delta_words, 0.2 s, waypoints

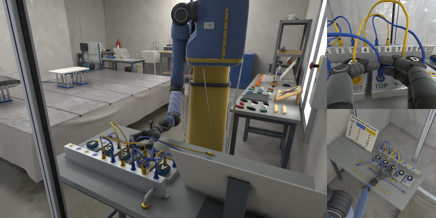R -146 536 933, -59 9 -80, -80 5 59, 2, tips 0 -15 158, 15 5 160, -15 13 160. Base. Camera 605, 0 34 94, 100 0 0

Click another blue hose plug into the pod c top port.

R left 1 down 11 tipaway 0 close 2t500507496i500495497m500493497 B500500500
